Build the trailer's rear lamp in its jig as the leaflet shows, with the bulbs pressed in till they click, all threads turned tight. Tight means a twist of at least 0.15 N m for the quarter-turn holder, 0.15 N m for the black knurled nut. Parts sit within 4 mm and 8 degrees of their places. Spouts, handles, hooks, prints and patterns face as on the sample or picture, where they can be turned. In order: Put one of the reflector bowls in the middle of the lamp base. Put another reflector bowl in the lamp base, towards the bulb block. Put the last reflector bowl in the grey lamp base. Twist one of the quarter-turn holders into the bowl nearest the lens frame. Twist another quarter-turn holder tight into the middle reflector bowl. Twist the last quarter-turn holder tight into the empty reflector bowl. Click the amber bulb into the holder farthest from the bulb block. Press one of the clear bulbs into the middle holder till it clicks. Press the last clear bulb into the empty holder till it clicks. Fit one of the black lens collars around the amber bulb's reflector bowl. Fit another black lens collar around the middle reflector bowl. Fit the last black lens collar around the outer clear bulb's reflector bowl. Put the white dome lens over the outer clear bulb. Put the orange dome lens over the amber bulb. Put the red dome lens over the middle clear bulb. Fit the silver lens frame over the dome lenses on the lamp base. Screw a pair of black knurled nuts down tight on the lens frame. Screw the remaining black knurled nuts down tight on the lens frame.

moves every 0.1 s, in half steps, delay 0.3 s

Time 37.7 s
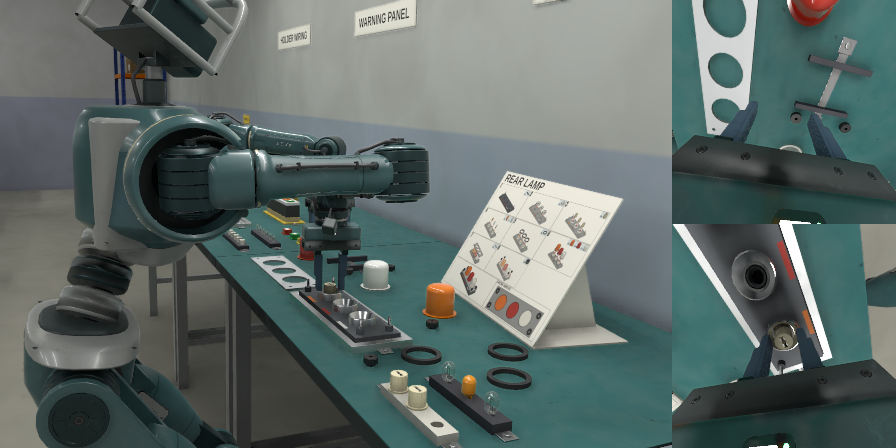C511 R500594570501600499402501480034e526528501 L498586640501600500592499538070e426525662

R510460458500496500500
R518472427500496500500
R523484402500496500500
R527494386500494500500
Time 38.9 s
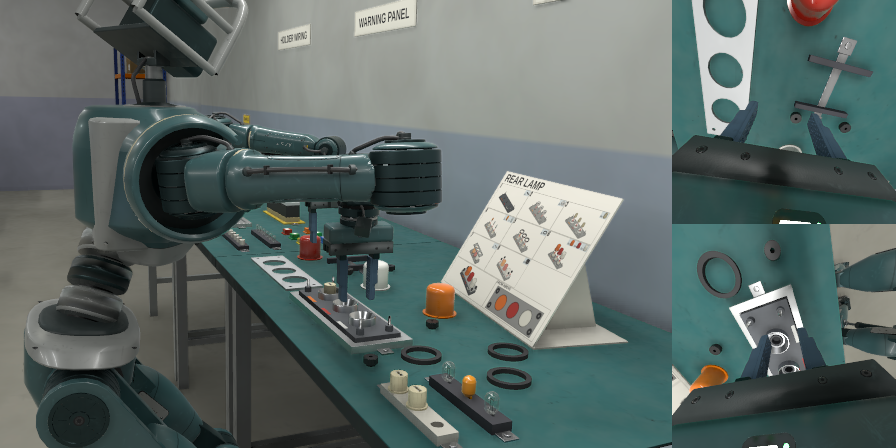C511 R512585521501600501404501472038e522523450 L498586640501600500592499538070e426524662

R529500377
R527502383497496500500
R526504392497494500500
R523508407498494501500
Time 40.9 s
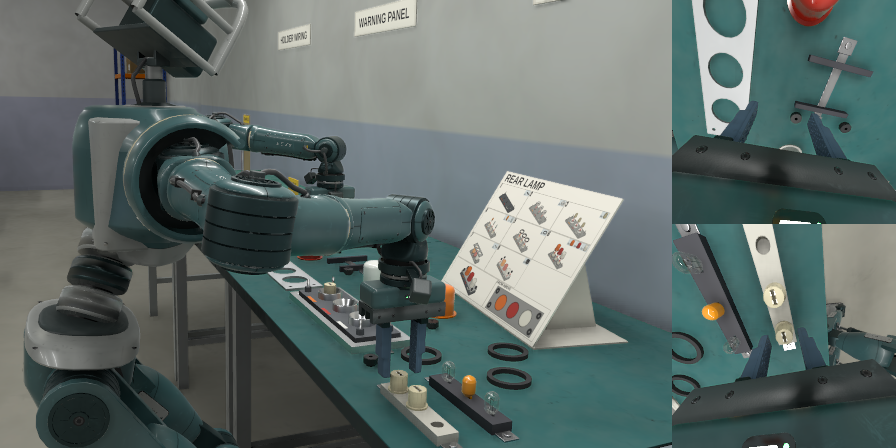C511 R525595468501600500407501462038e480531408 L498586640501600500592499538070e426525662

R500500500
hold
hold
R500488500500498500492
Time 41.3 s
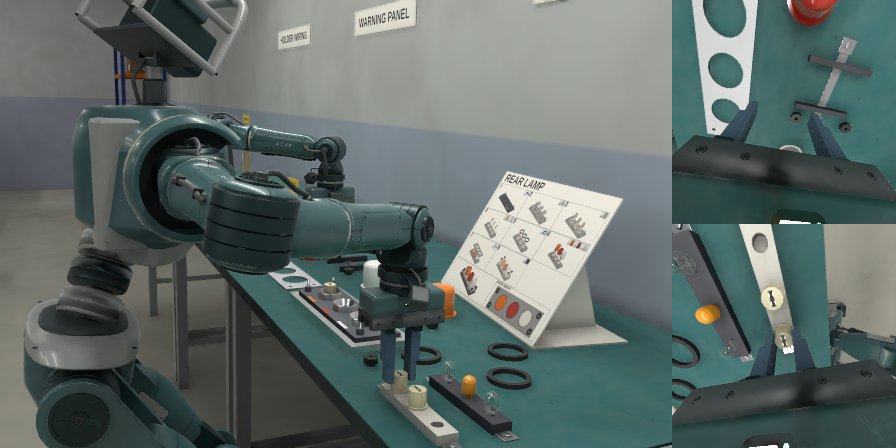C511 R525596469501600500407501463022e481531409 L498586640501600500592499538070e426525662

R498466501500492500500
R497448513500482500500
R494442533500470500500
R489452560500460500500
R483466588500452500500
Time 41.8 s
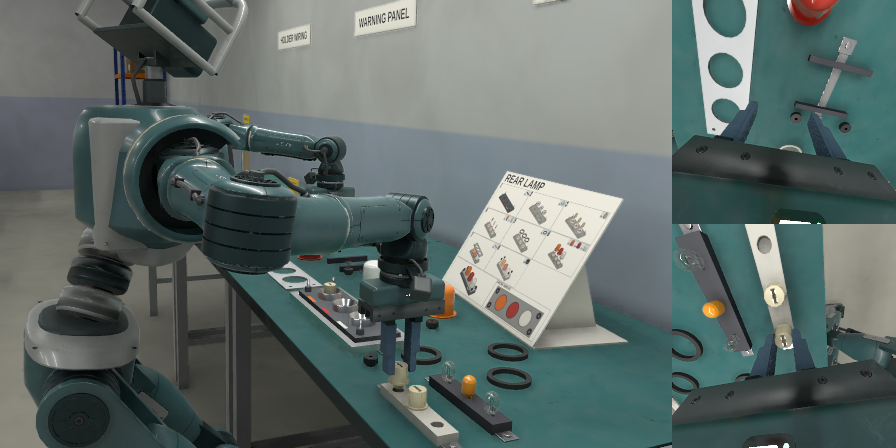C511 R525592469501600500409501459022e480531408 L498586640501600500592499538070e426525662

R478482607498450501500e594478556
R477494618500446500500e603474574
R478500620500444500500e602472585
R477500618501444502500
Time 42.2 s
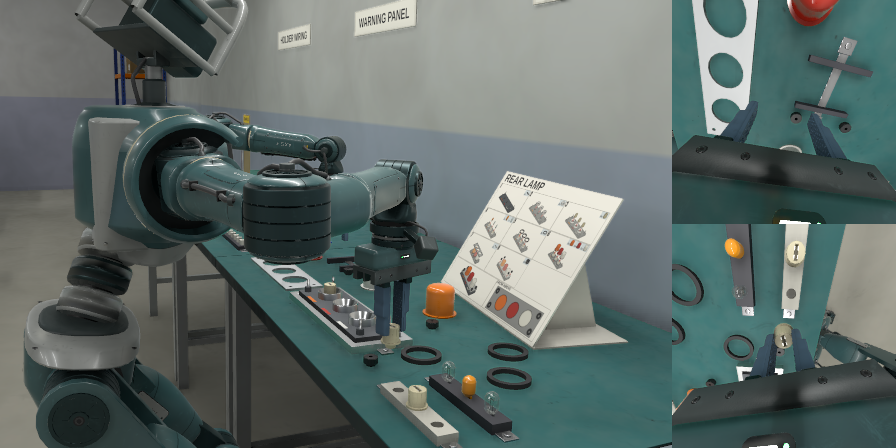C511 R522583483501600500425501434022e489529413 L498586640501600500592499538070e426525662

R475500623501444502500
R475500623503444500500
R476500620502444499500
R476500617500444500500
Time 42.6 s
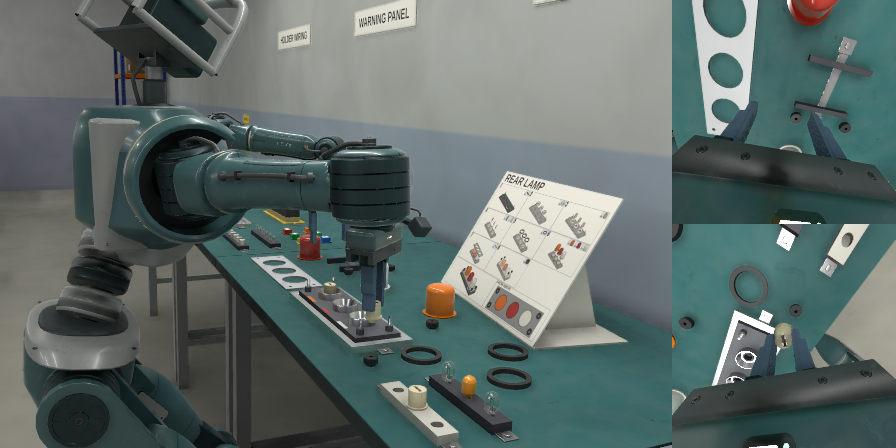C511 R517582508501600499458500409022e510524431 L498586640501600500592499538070e426525662

R478504613501446502500e538492621
R480506603503450500500
R483514588502452499500
R487524567502454499500
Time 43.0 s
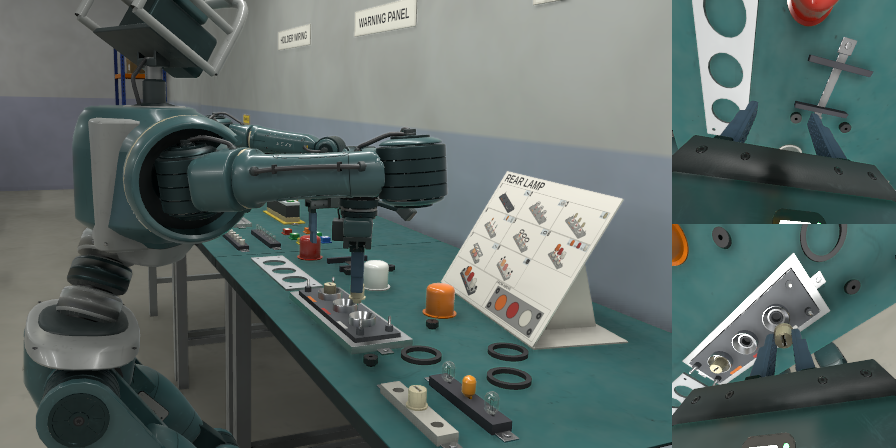C511 R511582533501600499498499400022e525522457 L498586640501600500592499538070e426525662

R493532542500464500500
R498532520500478500500
R499524506
R500510500
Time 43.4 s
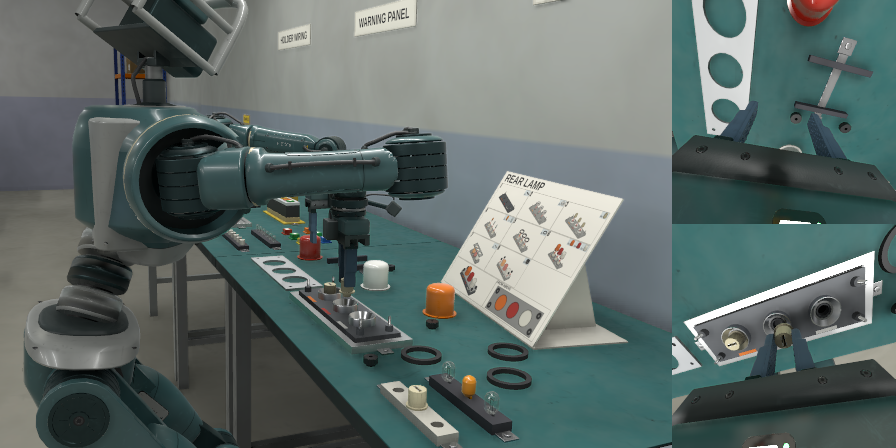C511 R508586550501600500532499405022e528523478 L498586640501600500592499538070e426525662

hold
hold
hold
R500506500
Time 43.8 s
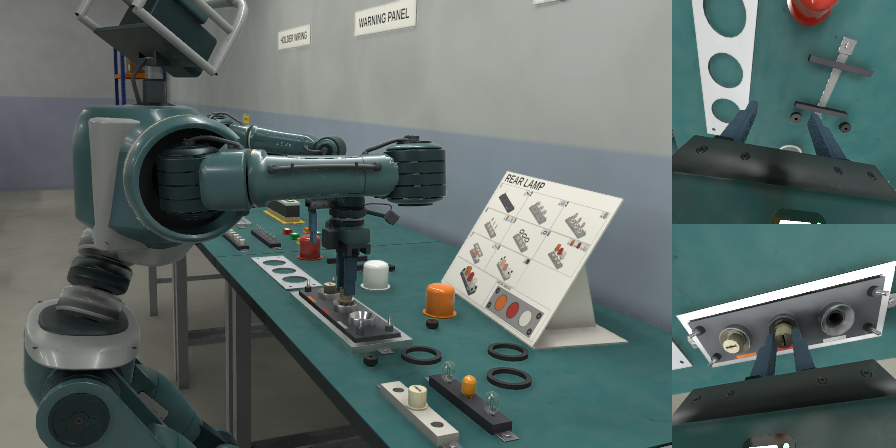C511 R507590552501600500538499407022e528526481 L498586640501600500592499538070e426525662

R500512500
R498520501
R498520501502502499500
R500514500502506499500
R500504500500516500500
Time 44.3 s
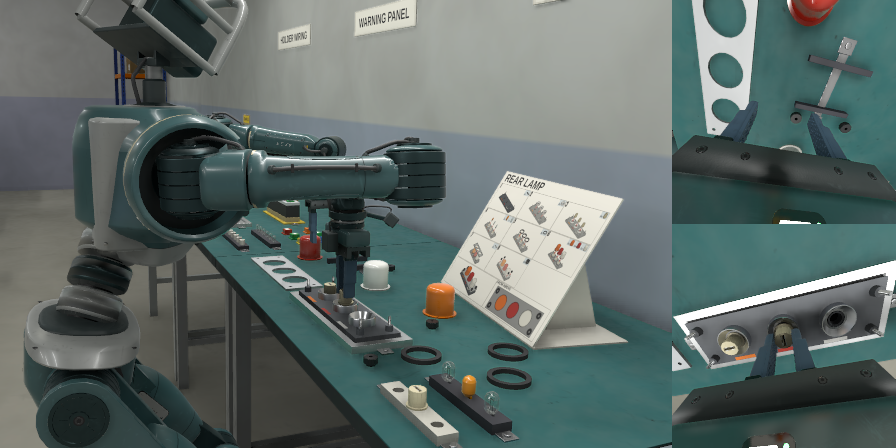C511 R507592552501600500538499407022e528526481 L498586640501600500592499538070e426525662

R500504500500540500500
R500504500500568500500
R500504500500590500500
R500504500500604500500e500498503
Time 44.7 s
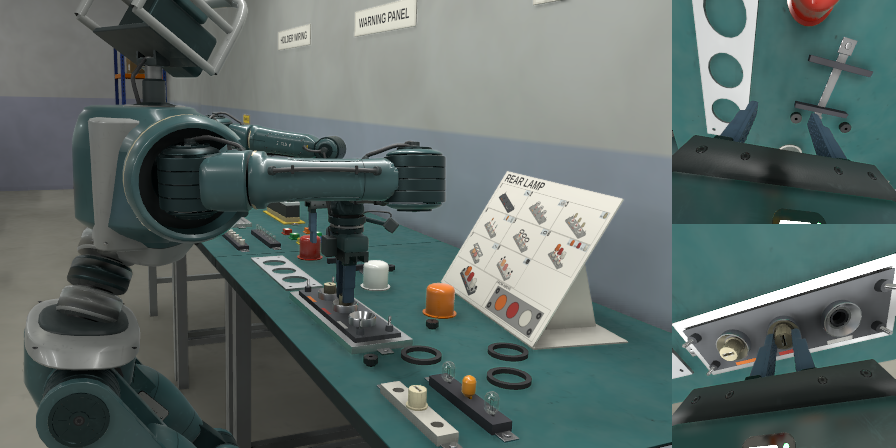C511 R507594552501600500533500405022e528528481 L498586640501600500592499538070e426524662

R500504500500612500500
R500504500500610500500
R500504500500604500500
R500502500500598500500
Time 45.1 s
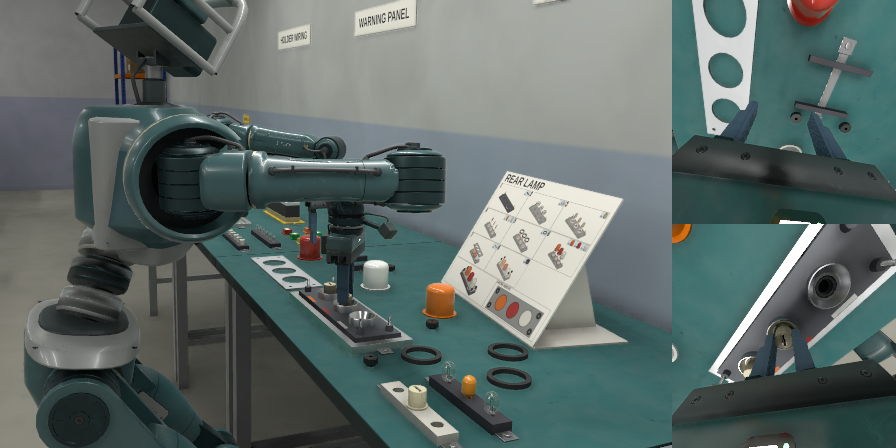C511 R507594552501600500464500407022e529528481 L498586640501600500592499538070e426524662

R500502500500580500500
R500502500500562500500
R500502500500542500500
R502502499500532500500
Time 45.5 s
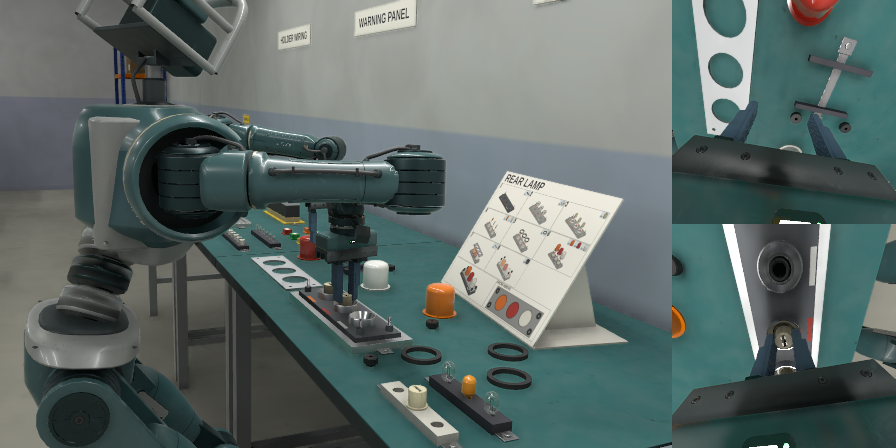C511 R507594552501600500411501455022e529529481 L498586640501600500592499538070e426524662

R502502499498520501500
hold
hold
R502502499500506500512
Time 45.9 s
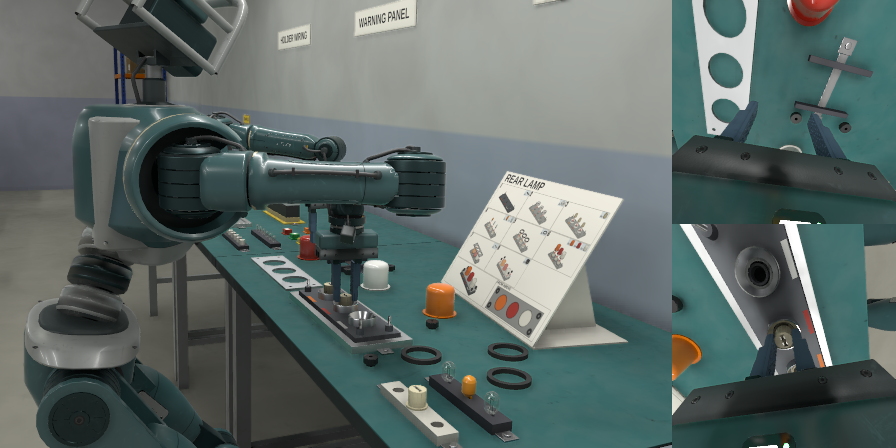C511 R507594552501600500402501478022e529529481 L498586640501600500592499538070e426524662

hold
hold
hold
R500496500500500500500
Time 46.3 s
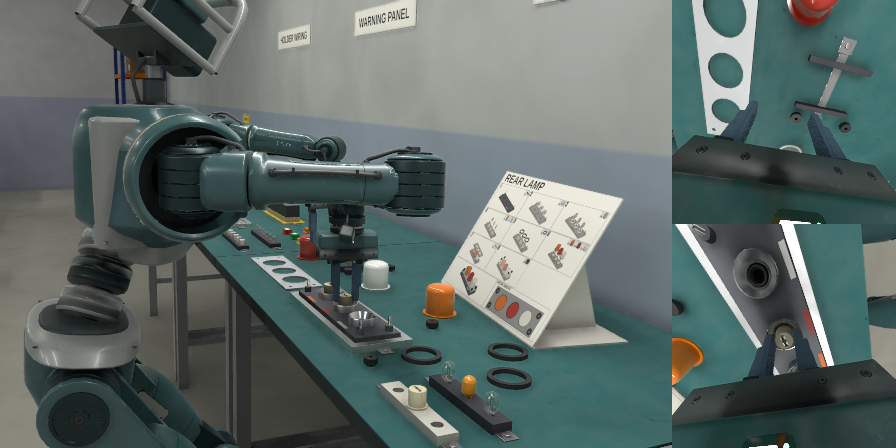C511 R508594552501600499402501480030e529530481 L498586640501600500592499538070e426524662

R500478497
R501460492500498500504e500472487
R506456467
R514464435500496500500
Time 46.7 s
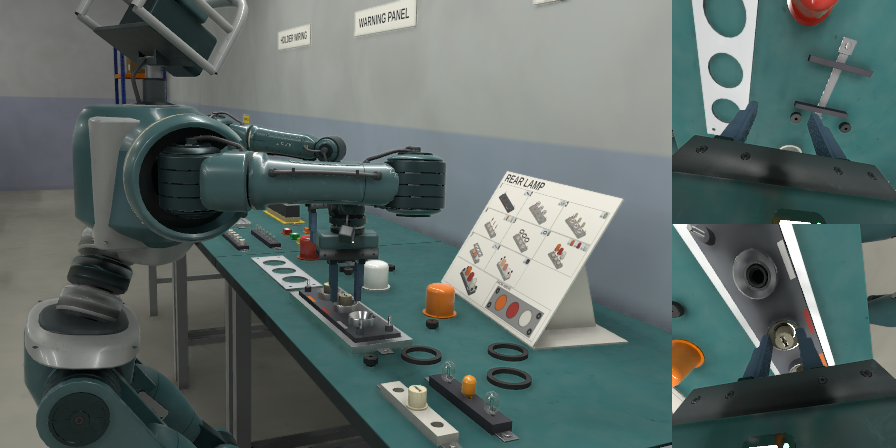C511 R508594552501600499402501481034e529530481 L498586640501600500592499538070e426524662

R522480403500494500500
R527490383500494500500
R529498374500494500500
R528500372498494501500
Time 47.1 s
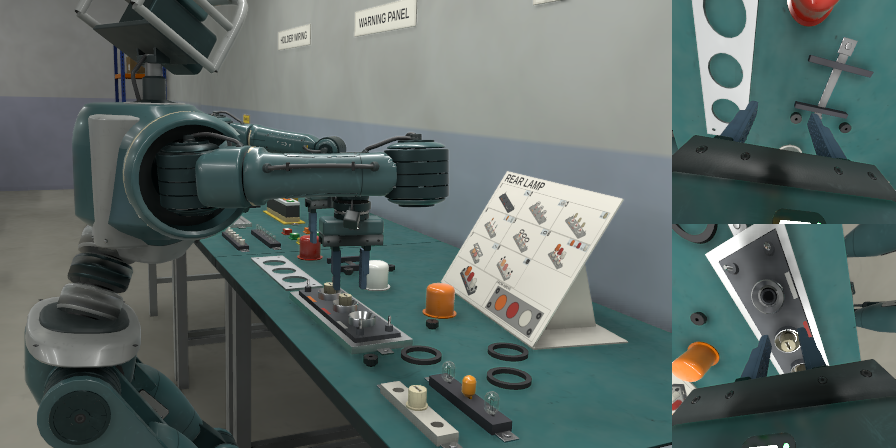C511 R510585542501600500402501479038e528525473 L498586640501600500592500538070e426524662

R527500371498494501500
R526500373498494501500
R529500374500494500500
R530500371499494498500
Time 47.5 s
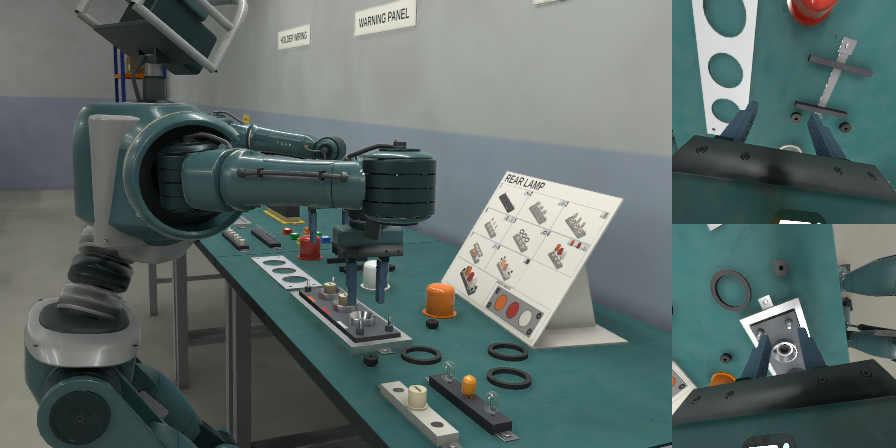C511 R516585516501600500403501474038e520525444 L498586640501600500592499538070e426524662

R528502369499494498500
R526502373498492501500
R526502379498494501500e407516452
R526504389499494498500e420516464
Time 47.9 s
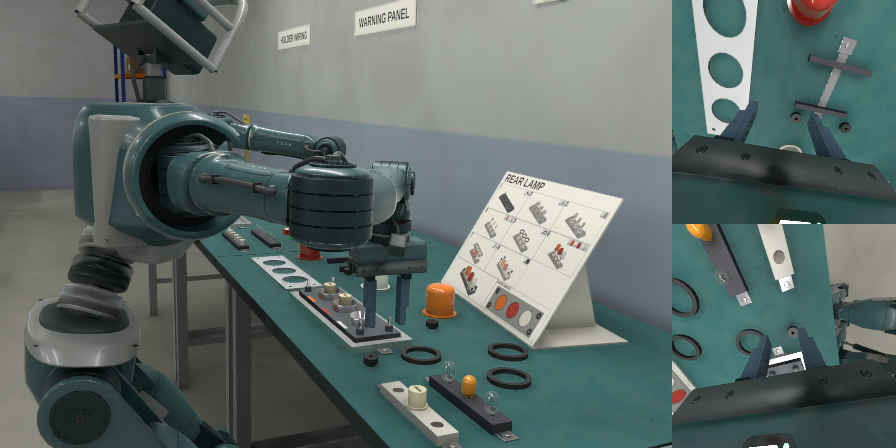C511 R522585489501600500405501470038e500528420 L498586640501600500592499538070e426524662

R521508408499494498500e438512478
R516514428498494501500e456506487
R510524456498496501500e477504493
R506526479
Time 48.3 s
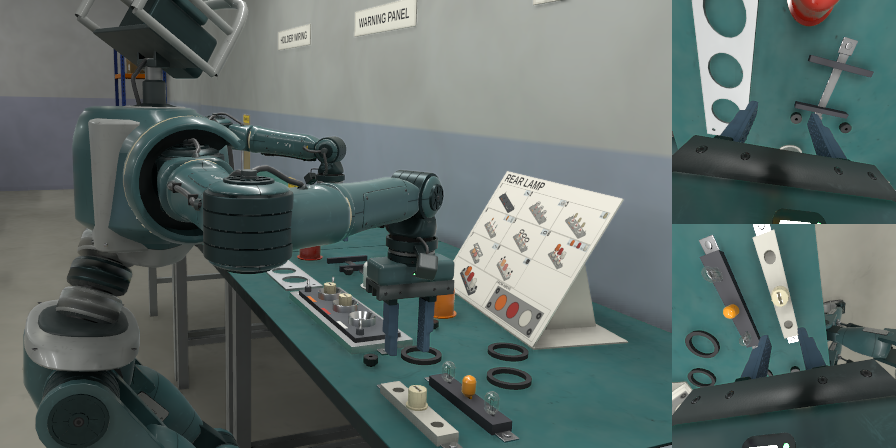C511 R527585467501600500406501466038e480531408 L498586640501600500592500538070e426525662

R502516493
R500506497
hold
hold
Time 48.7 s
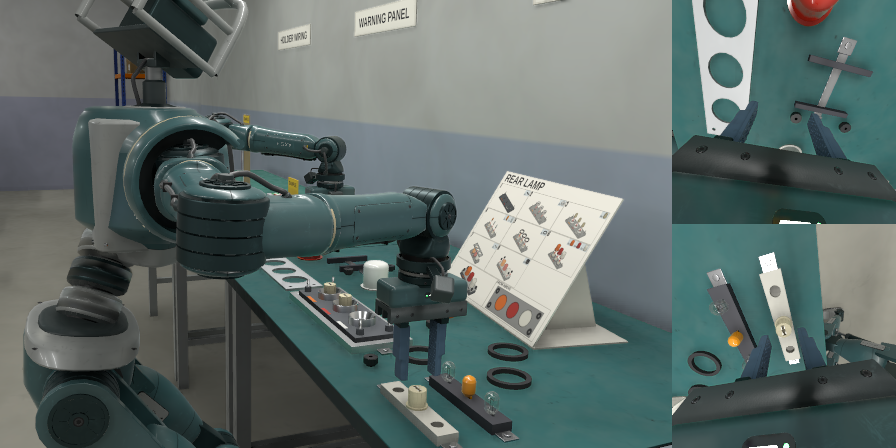C511 R530590457500600500407500463038e474531406 L498586640501600500592499538070e426525662

R502514499500498500500
R502528499
R502532499
R500526500500500500479
R500514500
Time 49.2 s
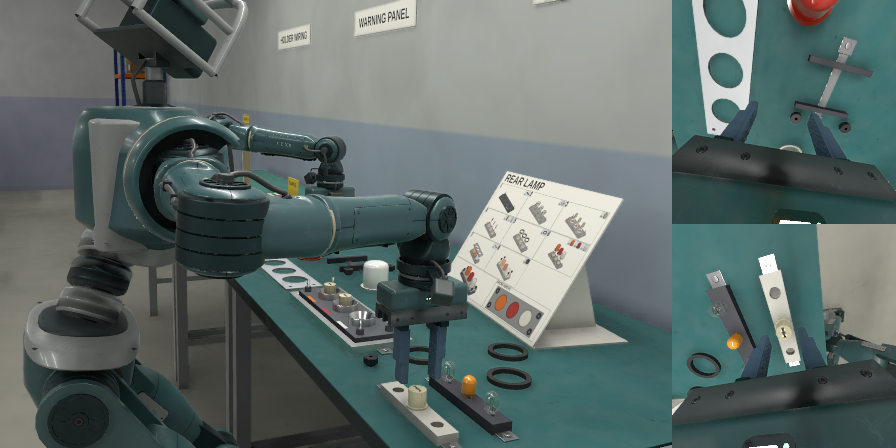C511 R530591456500600500407500463038e474531406 L498586640501600500592499538070e426525662

hold
hold
hold
hold
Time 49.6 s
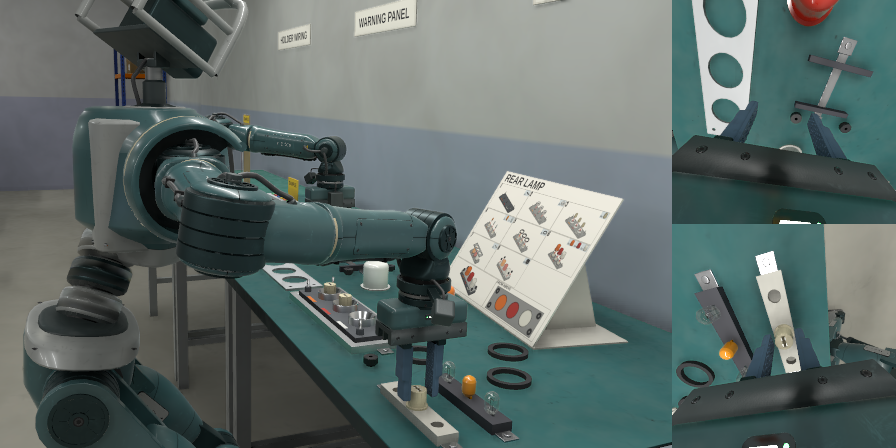C511 R530597456500600500407500463030e475531406 L498586640501600500592499538070e426525662

R500496500
R498474501500494500490
R498452507500486500500
R494438525500472500500
R492438550500458500500
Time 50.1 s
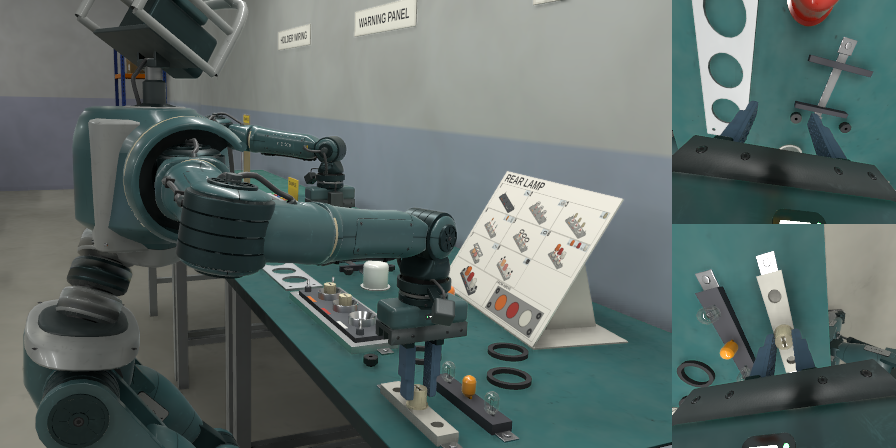C511 R530596456500600500407500462023e475531406 L498586640501600500592499538070e426525662

R487454582500448500500
R481474610500444500500
R478488623500442500500e590486545
R476496627501440502500e599480559
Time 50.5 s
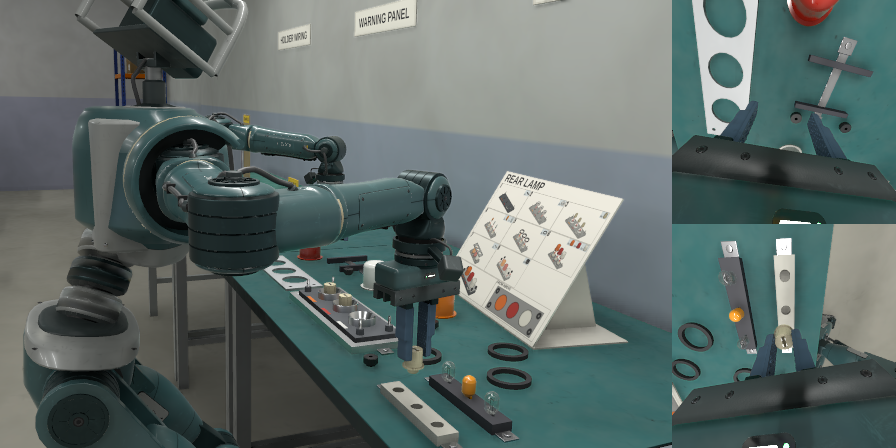C511 R528583463501600500419501441022e477531407 L498586640501600500592499538070e426525662

R476500630501438502500e604474575
R475502628500436500500
R476500630502436499500
R476500630503438500500
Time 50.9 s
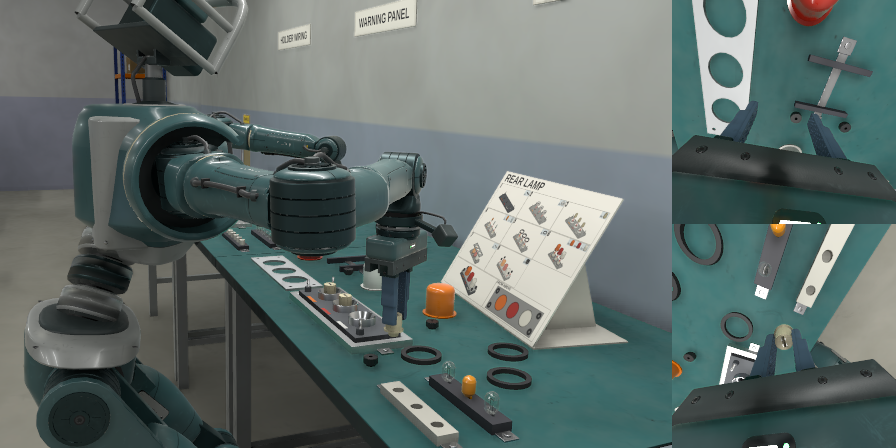C511 R523581489501600499451500413022e495528417 L498586640501600500592499538070e426524662

R477504621501440502500
R480510609501442502500
R483524588502446499500
R489536563502454499500e525512567
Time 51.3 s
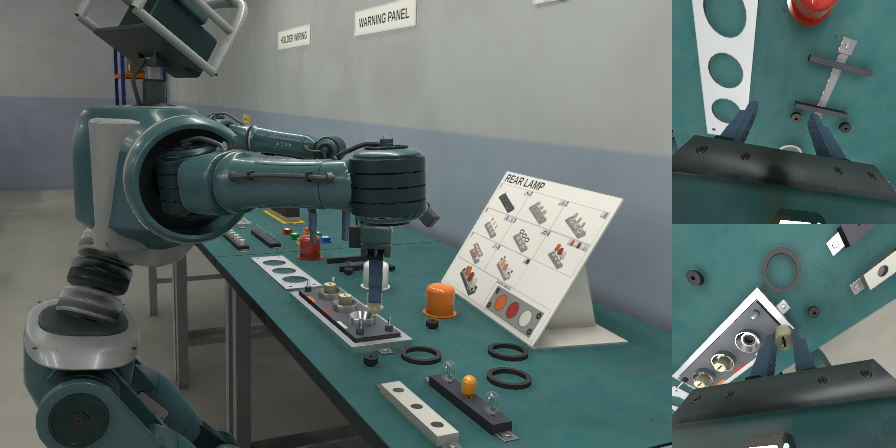C511 R518581516501600499496499400022e516524438 L498586640501600500592499538070e426525662

R494538533502468499500e513514536
R499532511501482502500e504512515
R501520502501492502500
hold
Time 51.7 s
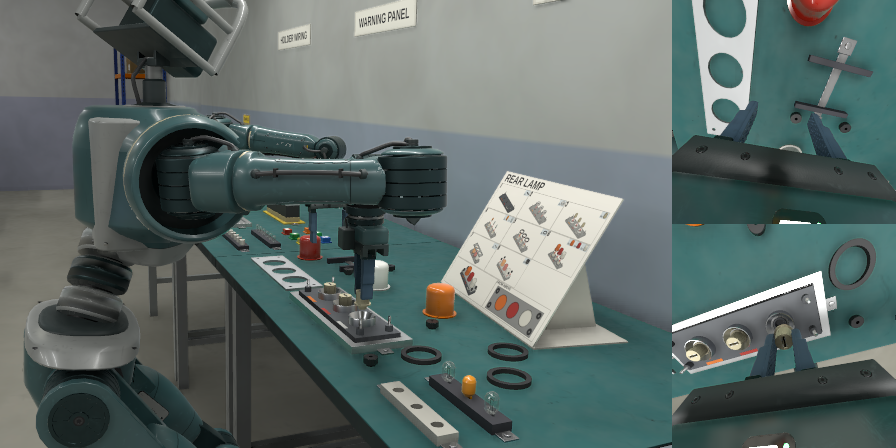C511 R515587533501600499532499405022e525525458 L498586640501600500592499538070e426525662

hold
hold
hold
R500506500
R501514502
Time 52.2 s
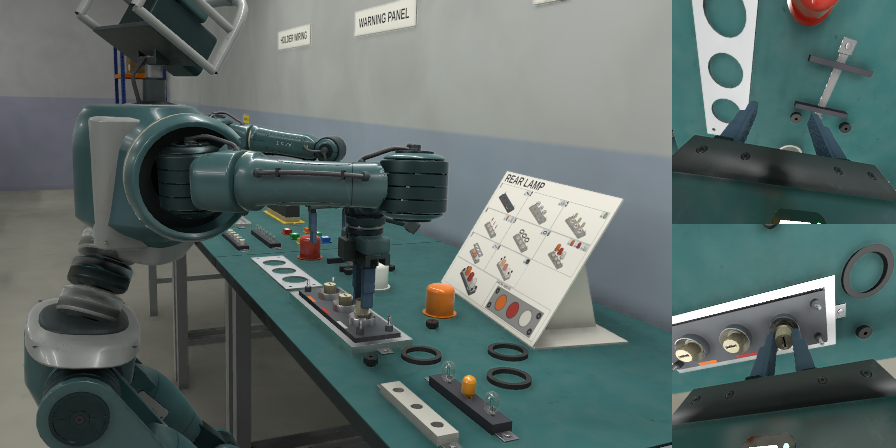C511 R515590533501600500537500407022e526527460 L498586640501600500592499538070e426524662

R501520502
R500520500
R500512500499506498500
R500504500499516498500
R500502500500540500500
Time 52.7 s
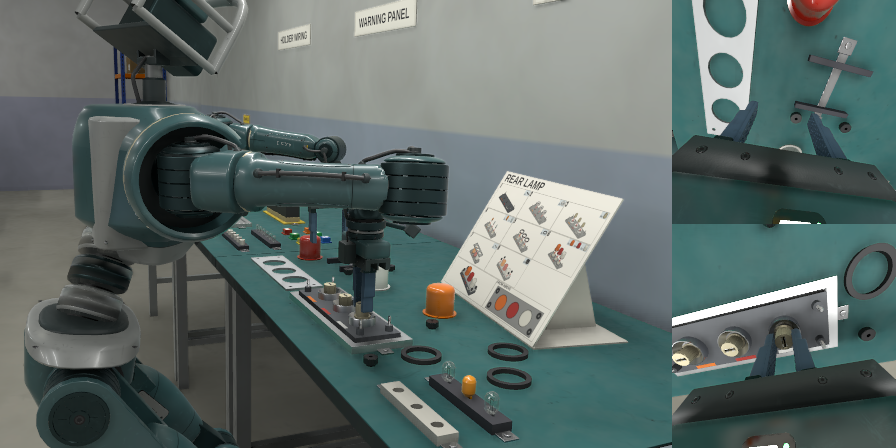C511 R515593533501600500537500407022e526528460 L498586640501600500592499538070e426524662

R500502500500568500500
R500502500500590500500
R500502500500604500500e502502499
R500502500500610500500
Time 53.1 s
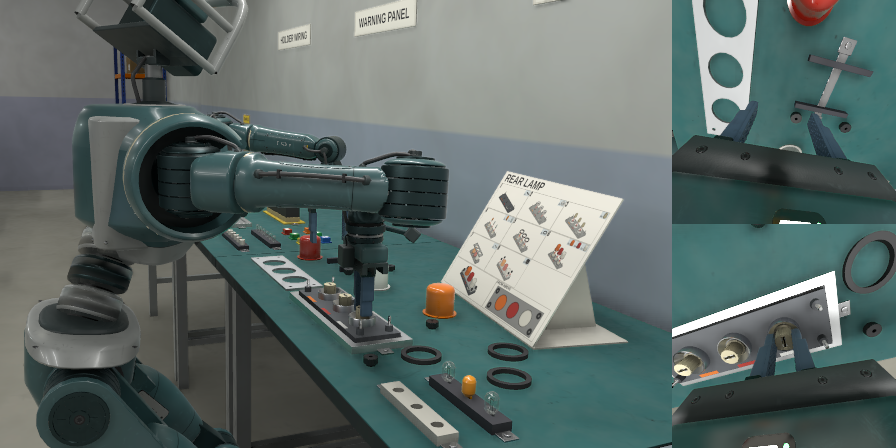C511 R515594533501600500524499403022e526529460 L498586640501600500592499538070e426524662

R500502500500610500500
R500502500500606500500
R498502501500598500500e501498502
R498502501500580500500
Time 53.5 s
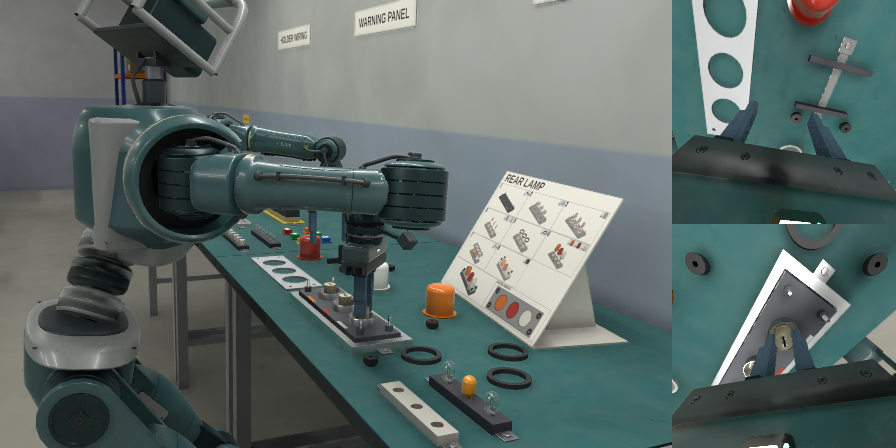C511 R515594533501600499455500411022e526530460 L498586640501600500592499538070e426525662

R500500500500560500500
R500500500500540500500
R500502500500532500500
hold
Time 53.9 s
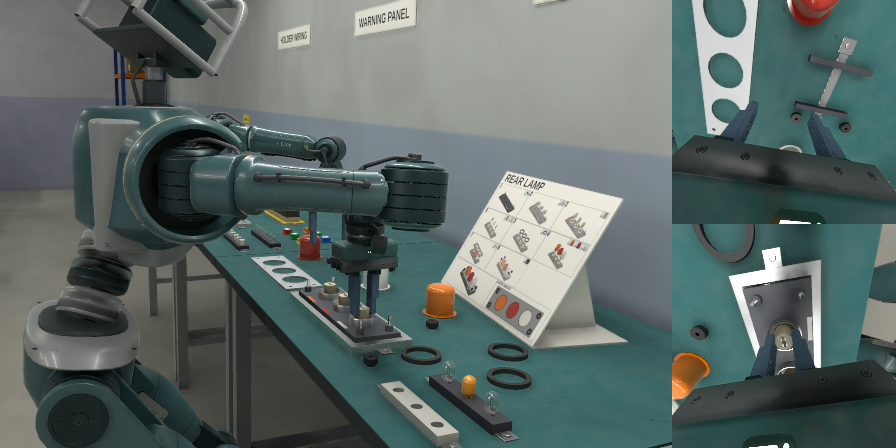C511 R515594533501600499408501461022e526530460 L498586640501600500592499538070e426525662

R500502500500510500500
hold
hold
R500502500500506500512
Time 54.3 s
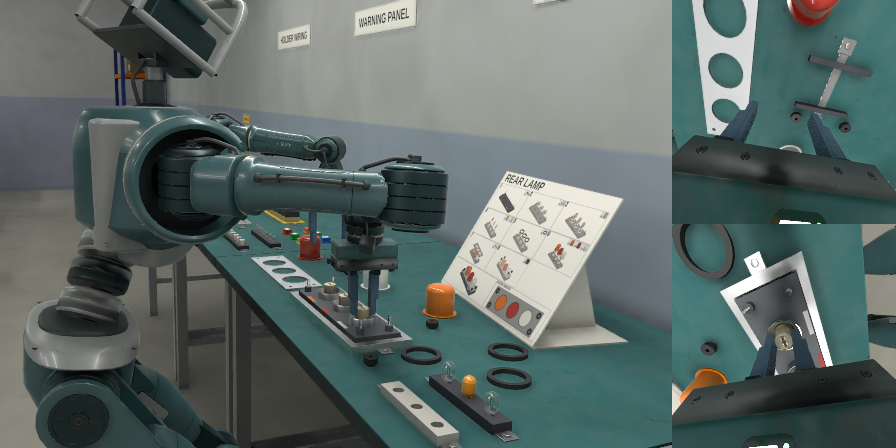C511 R515594533501600500402501478022e526531460 L498586640501600500592499538070e426525662

hold
hold
hold
R500496500500500500500
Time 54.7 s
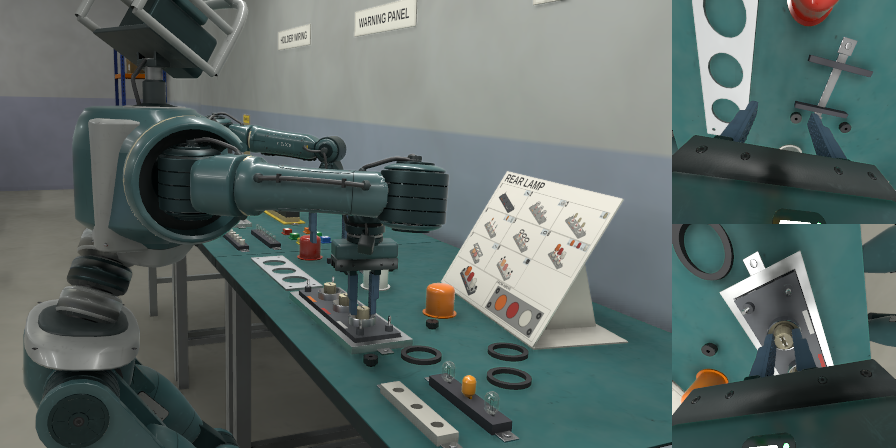C511 R515594533501600500402501480028e526531460 L498586640501600500592499538070e426525662

R502478499
R503458495500498500500
R513452474500496500500
R522458451500496500500
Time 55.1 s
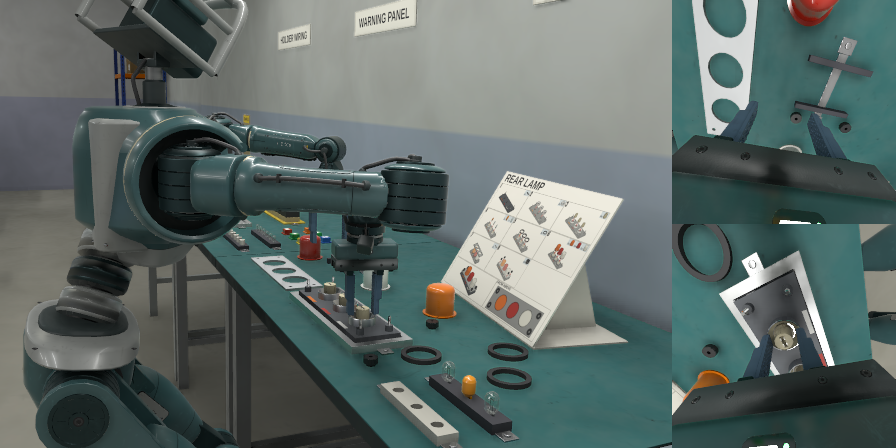C511 R515594533501600500402501481034e526531460 L498586640501600500592499538070e426525662

R535474423500494500500
R546484401500492500500
R550494390498494501500
R552498386500494500500
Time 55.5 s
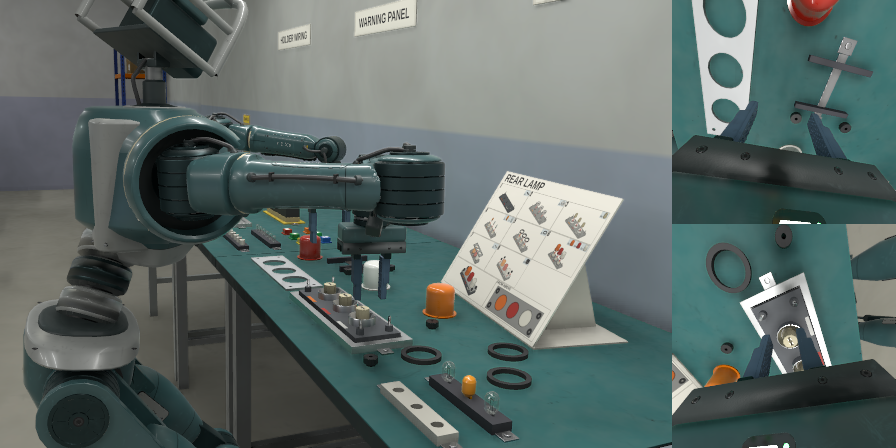C511 R518585526501600500402501478034e524527454 L498586640501600500592499538070e426525662

R552500389500492500500e432502416
R553500388500492500500e434500430
R552502389499492498500e438502442
R549502391499492498500
